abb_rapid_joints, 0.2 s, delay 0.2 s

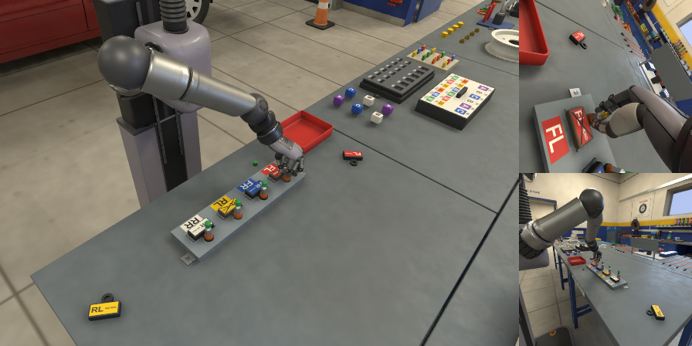R joints 128 28 48 122 67 38 -102, 451 22 903, 0 0 -100, 87 49 0, 8, tips 12 26 104, 20 48 106, 5 46 105, -8 36 47. Torso joints 715. Base. Camera 852 -548 1524, -49 55 -68, 72 69 4
MoveAbsJ [128.3,27.8,48.5,122.2,66.6,38.3,-102.3], vmax, fine, tool0;
g_MoveTo 8.5;
Set_thumb [12.0,26.1,104.4];
Set_index [20.1,48.1,106.4];
Set_middle [5.2,46.3,104.9];
Set_ring [-8.2,35.8,46.7];
Set_torso [714.5];
Set_base [0.0,0.0,0.0];

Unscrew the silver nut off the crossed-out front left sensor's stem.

MoveAbsJ [127.5,21.8,51.7,122.2,66.7,53.7,-78.8], vmax, fine, tool0;
g_MoveTo 20.1;
Set_thumb [11.8,18.9,104.5];
Set_index [20.2,56.4,105.5];
Set_middle [5.2,54.6,104.8];
Set_ring [-8.2,35.0,47.3];
Set_base [-0.1,-0.1,0.0];
